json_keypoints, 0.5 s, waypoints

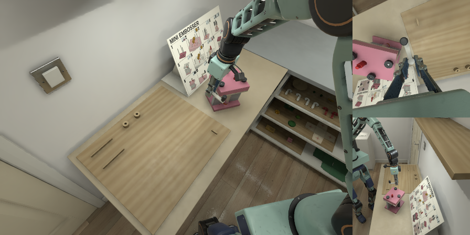R 553 92 168, 9 4 -99, -60 80 -2, 21. Base. Camera 68 356 743, 54 -14 -83, -18 -98 4
{"arm": {"points": [541.9, 87.4, 287.3, 565.5, 76.0, 168.4, 540.9, 108.4, 167.4]}, "base": [0.0, 0.0, 0.000]}

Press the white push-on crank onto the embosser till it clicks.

{"arm": {"points": [591.5, 10.2, 349.2, 605.0, 8.1, 229.5, 585.8, 14.2, 229.0]}, "base": [0.1, 0.0, 0.000]}
